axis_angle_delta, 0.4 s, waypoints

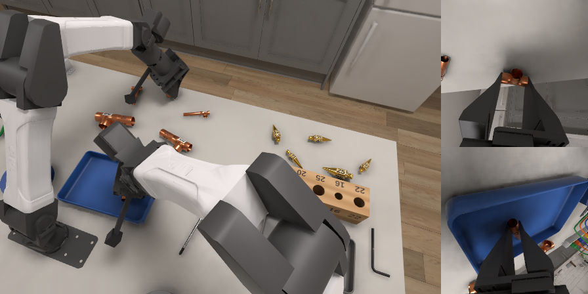R 200 188 23, 16 54 -82, -33 82 48, 14. L 554 236 15, 38 -27 -88, 59 81 0, 38. Camera 58 -100 579, 52 17 -84, 33 -95 0

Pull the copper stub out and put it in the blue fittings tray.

right position: 0.0 0.2 0.2; rotation: 0.97 0.11 0.21 0.7; gripper: 2.8
left position: 0.3 0.4 -0.1; rotation: 0.77 -0.63 0.12 1.2; gripper: 5.6
